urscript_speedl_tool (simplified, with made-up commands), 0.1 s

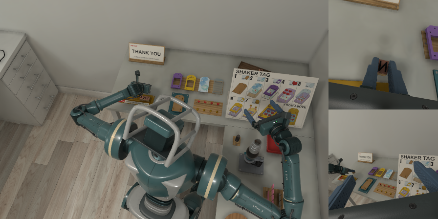R 338 1014 627, -32 20 93, 94 0 33, 110. L -186 1361 1025, 22 71 67, 95 -1 -31, 18. Base. Camera 1434, -5 85 53, 100 6 0

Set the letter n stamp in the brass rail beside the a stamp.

right: speedl(in_tool([0.000, 0.000, 0.000, 0.00, 0.00, 0.00]), a=5)
right: rq_move(0)
left: speedl(in_tool([0.000, 0.000, 0.000, 0.00, 0.00, 0.00]), a=5)
left: rq_move(255)
set_base([-0.100, -0.035, 0.33])
